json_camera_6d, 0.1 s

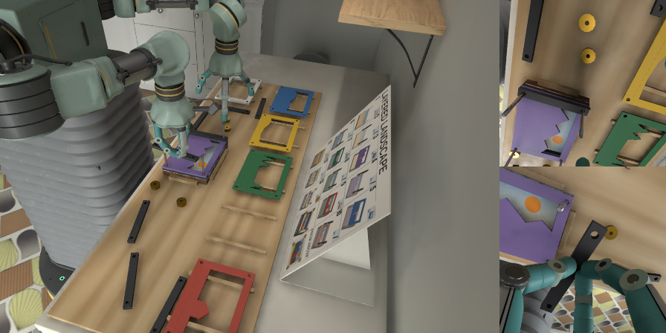R -170 -36 856, -4 76 65, -43 58 -69, 3, tips 0 -16 145, 6 4 146, -4 4 146. L -71 -190 1042, -7 74 67, 84 -31 44, 142, tips 0 89 143, 77 -45 143, -76 -44 143. Base. Camera 1499, 3 -75 -66
{"right": {"position": [-0.170, -0.036, 0.856], "rotation": [0.901, 0.308, -0.307, -0.433, 0.577, -0.693], "gripper": 0.003, "thumb": [0.000, -0.016, 0.145], "index": [0.006, 0.004, 0.146], "middle": [-0.004, 0.004, 0.146]}, "left": {"position": [-0.071, -0.190, 1.042], "rotation": [-0.530, -0.596, 0.603, 0.845, -0.310, 0.436], "gripper": 0.142, "thumb": [0.000, 0.089, 0.143], "index": [0.077, -0.045, 0.143], "middle": [-0.076, -0.044, 0.143]}, "base": [0.000, 0.000, 0.000]}

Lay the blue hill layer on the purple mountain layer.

{"right": {"position": [-0.155, -0.051, 0.881], "rotation": [0.954, 0.221, -0.202, -0.297, 0.620, -0.726], "gripper": 0.025, "thumb": [0.000, 0.006, 0.132], "index": [-0.023, -0.013, 0.120], "middle": [0.025, -0.014, 0.118]}, "left": {"position": [-0.015, -0.211, 1.088], "rotation": [0.059, -0.662, 0.747, 0.997, 0.082, -0.006], "gripper": 0.142, "thumb": [0.000, 0.088, 0.143], "index": [0.076, -0.044, 0.143], "middle": [-0.077, -0.044, 0.143]}, "base": [0.000, 0.000, 0.000]}
